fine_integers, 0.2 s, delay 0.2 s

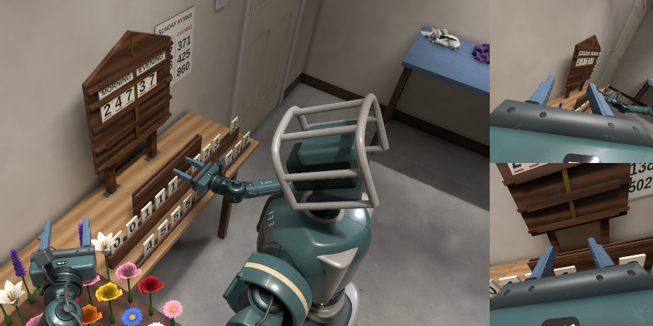R 539 -209 180, 100 1 0, 1 -100 -1, 62. L 461 334 478, 67 -74 -3, -74 -67 0, 62. Base. Camera -33 686 1212, 27 -68 -68, -87 -47 13
53928,-20891,18019,-22201,-31,-22095,6222,46118,33446,47845,17522,-7852,17040,6193,0,0,0

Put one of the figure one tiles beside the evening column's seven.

51810,-17903,10645,-22273,62,-22220,6222,46125,33447,47848,17522,-7849,17044,6193,6,-9,0
